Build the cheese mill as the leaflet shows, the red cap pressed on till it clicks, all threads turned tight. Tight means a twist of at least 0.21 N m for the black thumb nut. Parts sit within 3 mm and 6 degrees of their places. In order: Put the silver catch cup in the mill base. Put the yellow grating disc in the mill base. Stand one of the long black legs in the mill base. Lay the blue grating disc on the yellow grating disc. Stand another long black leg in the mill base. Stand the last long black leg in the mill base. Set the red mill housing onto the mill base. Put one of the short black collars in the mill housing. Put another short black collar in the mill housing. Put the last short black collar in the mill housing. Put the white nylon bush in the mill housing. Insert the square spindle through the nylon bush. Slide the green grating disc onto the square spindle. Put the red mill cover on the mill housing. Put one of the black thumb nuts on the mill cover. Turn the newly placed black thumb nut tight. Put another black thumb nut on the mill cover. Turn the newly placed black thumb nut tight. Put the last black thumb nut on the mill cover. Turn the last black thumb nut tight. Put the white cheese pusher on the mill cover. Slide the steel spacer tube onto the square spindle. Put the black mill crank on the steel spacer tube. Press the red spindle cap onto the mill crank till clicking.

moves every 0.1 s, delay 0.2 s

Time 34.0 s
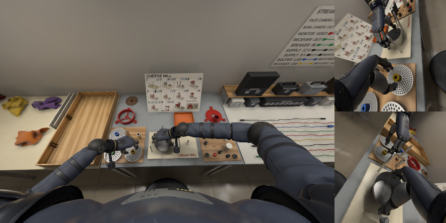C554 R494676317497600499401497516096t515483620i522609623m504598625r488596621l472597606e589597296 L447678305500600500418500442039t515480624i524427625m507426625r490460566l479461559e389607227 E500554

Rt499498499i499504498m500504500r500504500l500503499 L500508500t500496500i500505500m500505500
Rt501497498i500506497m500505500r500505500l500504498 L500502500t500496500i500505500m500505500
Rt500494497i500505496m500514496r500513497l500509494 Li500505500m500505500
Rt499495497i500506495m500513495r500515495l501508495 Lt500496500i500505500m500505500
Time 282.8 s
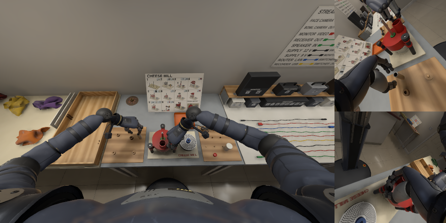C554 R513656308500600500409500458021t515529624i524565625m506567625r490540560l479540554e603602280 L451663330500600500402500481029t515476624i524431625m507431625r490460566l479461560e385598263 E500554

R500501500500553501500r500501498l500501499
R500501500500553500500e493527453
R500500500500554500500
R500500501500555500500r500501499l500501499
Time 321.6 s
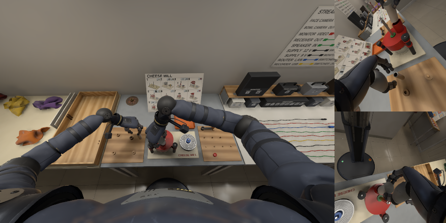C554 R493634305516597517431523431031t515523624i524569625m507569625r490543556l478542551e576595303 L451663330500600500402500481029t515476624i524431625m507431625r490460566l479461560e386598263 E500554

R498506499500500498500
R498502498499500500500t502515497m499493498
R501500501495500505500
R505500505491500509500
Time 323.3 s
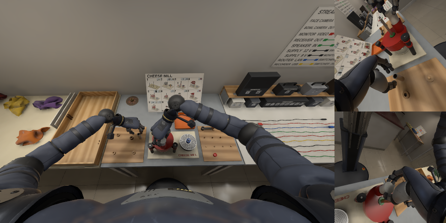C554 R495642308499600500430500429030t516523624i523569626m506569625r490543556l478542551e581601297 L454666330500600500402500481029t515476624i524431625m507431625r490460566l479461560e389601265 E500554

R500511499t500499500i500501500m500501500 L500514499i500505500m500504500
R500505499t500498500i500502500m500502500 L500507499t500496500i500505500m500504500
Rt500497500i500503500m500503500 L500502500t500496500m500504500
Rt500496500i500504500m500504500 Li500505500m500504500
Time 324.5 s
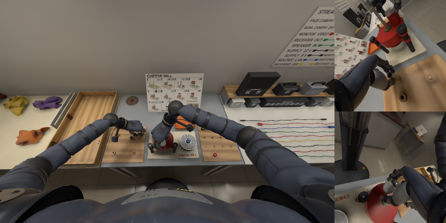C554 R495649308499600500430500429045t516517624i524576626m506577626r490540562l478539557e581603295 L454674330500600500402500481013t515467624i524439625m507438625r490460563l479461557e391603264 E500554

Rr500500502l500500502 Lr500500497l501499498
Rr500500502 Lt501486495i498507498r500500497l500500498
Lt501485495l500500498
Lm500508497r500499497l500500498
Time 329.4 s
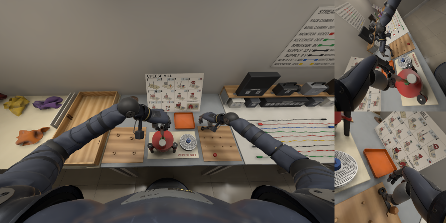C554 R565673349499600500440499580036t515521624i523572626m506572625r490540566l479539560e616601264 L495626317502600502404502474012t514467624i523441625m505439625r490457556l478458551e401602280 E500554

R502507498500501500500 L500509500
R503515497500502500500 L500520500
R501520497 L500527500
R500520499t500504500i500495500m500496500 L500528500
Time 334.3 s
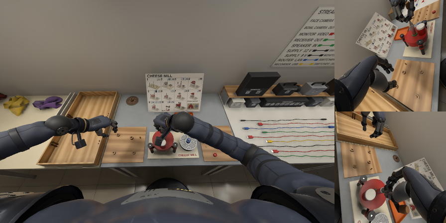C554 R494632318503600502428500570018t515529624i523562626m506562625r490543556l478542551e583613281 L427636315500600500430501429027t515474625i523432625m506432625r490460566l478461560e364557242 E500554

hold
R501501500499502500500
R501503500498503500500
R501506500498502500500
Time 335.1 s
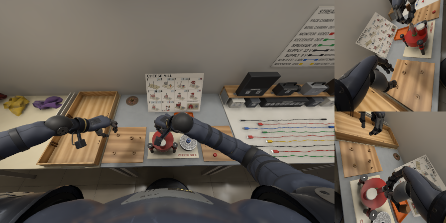C554 R495636317503600499430502572018t514529624i523562625m506562625r490543556l478542551e583614279 L427636315500600500430500429027t515474625i523432625m506432625r490460566l478461560e364557242 E500554

R500503500500487500500
R500503500500494500500
R501504500500503500500
R500502500500504500500
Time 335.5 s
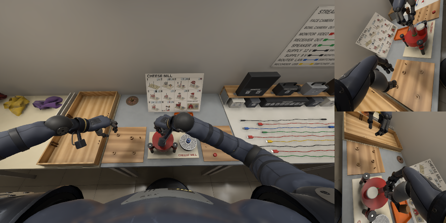C554 R495637318502600500423502564018t514529624i523562625m506562625r490543556l478542551e586613280 L427636315500600500430500429027t515474625i523432625m506432625r490460566l478461560e364557242 E500554

hold
R500500500
hold
R501500500500501500500t503520494m500492497
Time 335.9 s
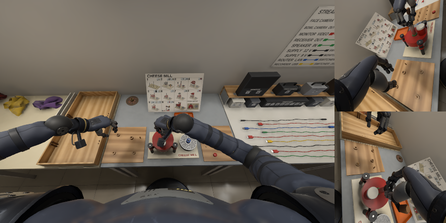C554 R495638318502600500425502566018t514529624i523561625m506562625r490543556l478542551e585614279 L427636315500600500430501429027t515474625i523432625m506432625r490460566l478461560e364557242 E500554

R500501500500503500500
R500501500500506500500
R500502500500509500500
R499503499500510500500
R499503499500511500500
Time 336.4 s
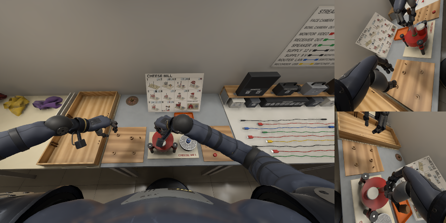C554 R495639318502600499430502571018t514529624i523562626m506562625r490543556l478542551e584615278 L427636315500600500430500429027t515474625i523432625m506432625r490460566l478461560e364557242 E500554

R500502500500511500500
R501502500500510500500
R500501500500510500500
R500501500500508499500
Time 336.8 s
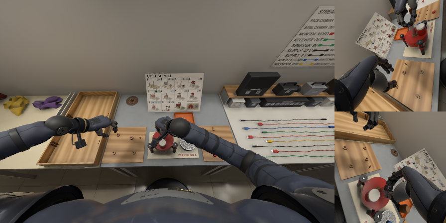C554 R495640318501600499442502582018t514529624i523562625m506562625r490543556l478542551e581618275 L427636315500600500430500429027t515474625i523432625m506432625r490460566l478461560e364557242 E500554

R500501500500504499500
R500501500500498500500
R501501500500493500500
R501501500500494500500
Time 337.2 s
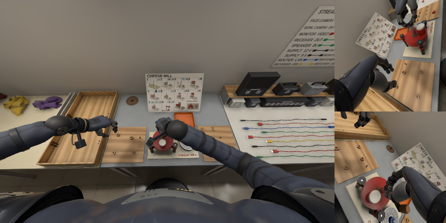C554 R495640318502600499449502586018t514529624i523561625m506562625r490543556l478542551e579619274 L427636315500600500430500429027t515474625i523432625m506432625r490460566l478461560e364557242 E500554

hold
hold
Rt502515496i499492498m500494498
Rt501505499i500497499m500498499
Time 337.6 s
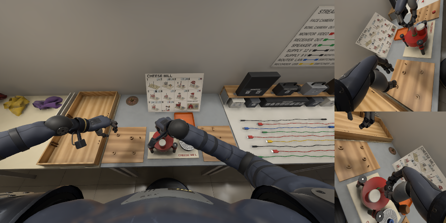C554 R495640318502600499444502583018t515529624i523561625m506562625r490543556l478542551e580618275 L427636315500600500430500429027t515474625i523432625m506432625r490460566l478461560e363557242 E500554

Rt500499500i500501500m500501500
Rt500498500i500502500m500502500
Rt500497500i499504500m500504500
R500500500t500496500i500504500m500504500
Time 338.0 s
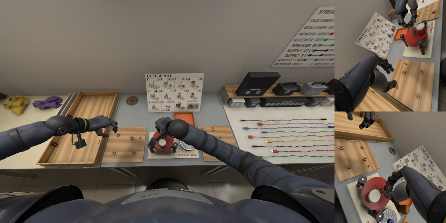C554 R495640318502600499444502583021t515527625i524563626m506563625r490543556l478542551e580618275 L427636315500600500430500429027t515474625i523432625m506432625r490460566l478461560e364557242 E500554

Rt500496500i500507500m500505500r500498504l500498504
Rt500498500i500505500m500504500l500499503
Ri500503500r500498507l501498506
Rr500500504l500500503
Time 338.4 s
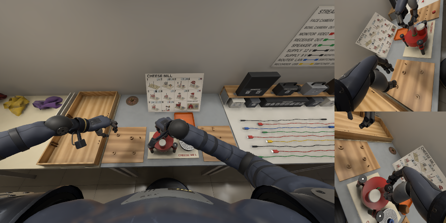C554 R495640318502600499444502583030t514523624i523569626m506568625r490542558l478541553e580618275 L427636315500600500430500429027t515474625i523432625m506432625r490460566l478461560e364557242 E500554

Rr500500504l500500503
Rr500500502l500500502
Rr500500502
Rr500500502
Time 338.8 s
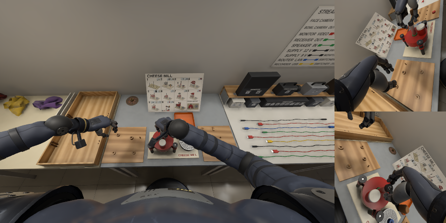C554 R495640318502600499444502583032t514523624i523570626m506570625r490541564l478540558e580618275 L427636315500600500430500429027t515474625i523432625m506432625r490460566l478461560e364557242 E500554

Rl501500501
R500498500t501502500i500499500r500499501l501499501
R500489500501500501500m500499501e501496505
R503478499501500502500
R513469497501503502500m500499500
R525467495501505501500
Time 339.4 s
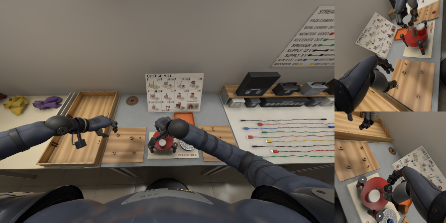C554 R495637318501600500444501583030t515524624i523569626m506570625r490540566l479539559e581617276 L427636315500600500430500429027t515474625i523432625m506432625r490460566l478461560e364557242 E500554

R539477492500508500500
R549490492500510500500
R553500497499510500500
R553506504499511500500
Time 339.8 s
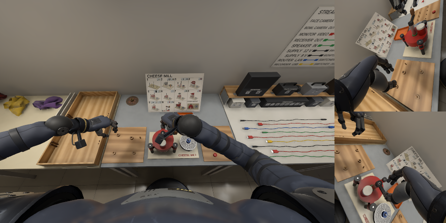C554 R508626315499600501452499588029t515525624i523569626m506569625r490540566l479539559e592615273 L427636315500600500430501429027t515474625i523432625m506432625r490460566l478461560e364557242 E500554

R552511508500511499500e543482473
R551514508500511499500
R551517504500510500500
R550520497500510500500
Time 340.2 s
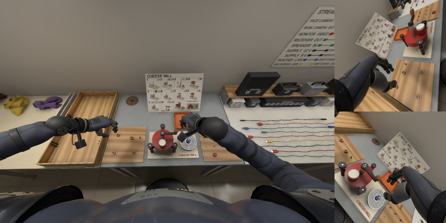C554 R530629317499600501467499594029t515525624i523569626m506569625r490540566l479539559e610608261 L427636315500600500430500429027t515474625i523432625m506432625r490460566l478461560e363557242 E500554

R548522489500510500500
R545524484500510500500
R541526478500509499500
R537527473500508499500
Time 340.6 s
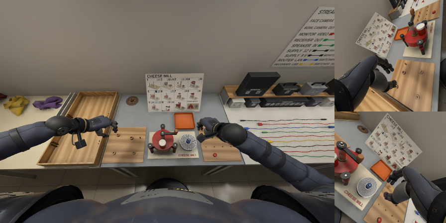C554 R552638315499600500482499598029t515525624i523569626m506569625r490540566l479539559e626595244 L427636315500600500430500429027t515474625i523432625m506432625r490460566l478461560e363557242 E500554

R535530475500507500500e518465475
R533535481500507500500e512474482
R529541488500506500500
R524546493500505500500
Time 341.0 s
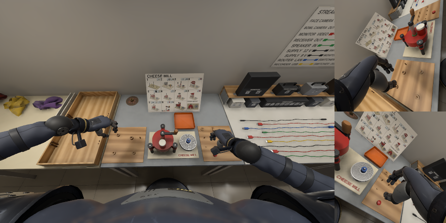C554 R568650305499600500493500600029t515525624i523569626m506569625r490540566l479539559e634581232 L427636315500600500430501429027t515474625i523432625m506432625r490460566l478461560e364557242 E500554

R516546497500504500500
R508542498
R502532499
R500521500500500499500
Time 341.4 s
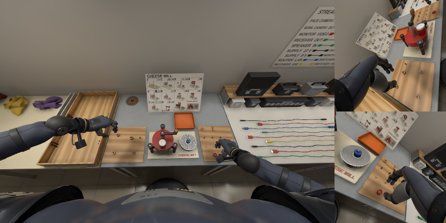C554 R577670302499600500500500600029t515525624i523569626m506569625r490540566l479539559e629587226 L427636315500600500430500429027t515474625i523432625m506432625r490460566l478461560e363557242 E500554

R499510500
hold
R501500500
hold
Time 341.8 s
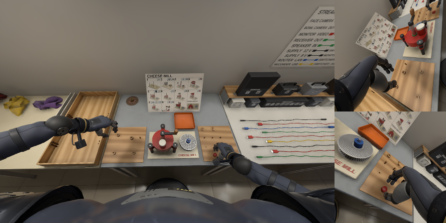C554 R577678302499600500500500600029t515525624i523569626m506569625r490540566l479539559e627592225 L427636315500600500430500429027t515474625i523432625m506432625r490460566l478461560e364557242 E500554

hold
hold
Re497503496
Re490510485
R499500500e482517476
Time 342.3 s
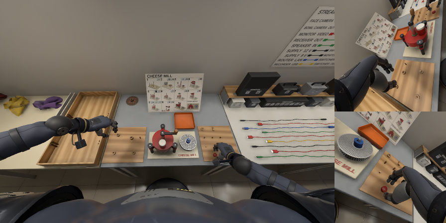C554 R578678302500600500500500600029t515525624i523569626m506569625r490540566l479539559e627592225 L427636315500600500430500429027t515474625i523432625m506432625r490460566l478461560e364557242 E500554

Re478519473
Re475520473
Re471520474
Re469520476
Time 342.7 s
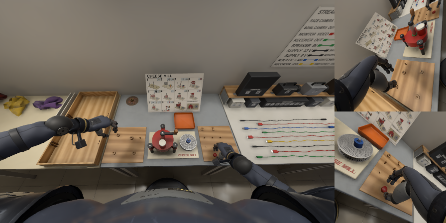C554 R577678302499600500500500600029t515525624i523569626m506569625r490540566l479539559e618600214 L427636315500600500430500429027t515474625i523432625m506432625r490460566l478461560e364557242 E500554

Re466520478
Re463520480
Re461519483
Re459518486
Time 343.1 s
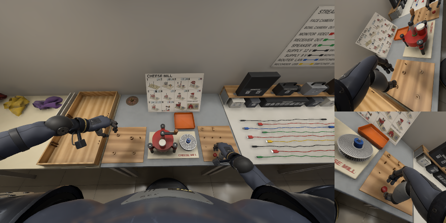C554 R577678302499600500500500600029t515525624i523569626m506569625r490540566l479539559e603608204 L427636315500600500430500429027t515474625i523432625m506432625r490460566l478461560e364557242 E500554

R501500500e457517489
Re468512494
R500500500
hold
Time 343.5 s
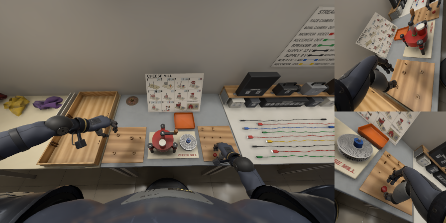C554 R577678302499600500500500600029t515525624i523569626m506569625r490540566l479539559e587615200 L427636315500600500430500429027t515474625i523432625m506432625r490460566l478461560e364557242 E500554

hold
R501509501
R501518502t500504500i500495500m500496500
R500519502t500505500i500494500m500495500
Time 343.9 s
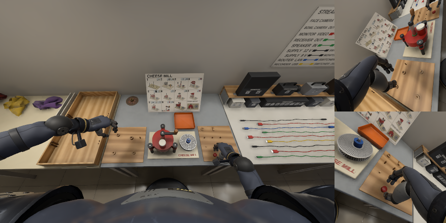C554 R578679302499600500500500600029t515525624i523569626m506569625r490540566l479539559e586615200 L427636315500600500430500429027t515474625i523432625m506432625r490460566l478461560e363557242 E500554

R500514501t500505500i500494500
R500508500t500505500i500494500m500495500
Rt500504500i500494500m500495500
Rt500505500i500494500m500495500
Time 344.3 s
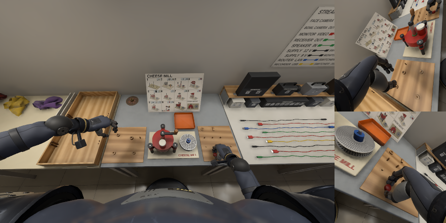C554 R578685303499600500500500600018t515530625i523562626m506563625r490540566l479539559e585617201 L427636315500600500430500429027t515474625i523432625m506432625r490460566l478461560e364557242 E500554

Rt500503499i500497499m500499499
Rt500508497i499496498m500497498r500500499l500500499
Rt501514495i499494497m500495497r500500497l500500497
R500498500t501516495i499493497m500494497l501500497
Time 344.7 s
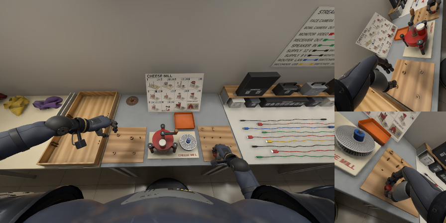C554 R578685303499600500500500600016t515530625i524560626m506562625r490540566l479539559e585617201 L427636315500600500430500429027t515474625i523432625m506432625r490460566l478461560e364557242 E500554

R500489500r500500497
R500477500r500500497l501501498
R496463501500499500500t502514496m499494498l500500498
R491453502500498500500r500500497l500500498
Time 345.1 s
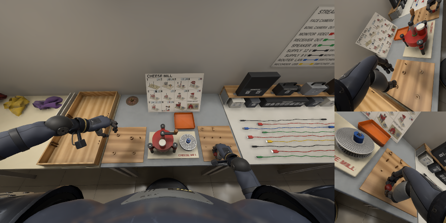C554 R578681303499600500500500600014t515531624i524560625m507561624r490540562l479539556e586616200 L427636315500600500430500429027t515474625i523432625m506432625r490460566l478461560e364557242 E500554

R485450503500497500500r500500497l500500498
R479451504500496500500
R473454505500495500500
R469458508499494500500r500501498l500501498
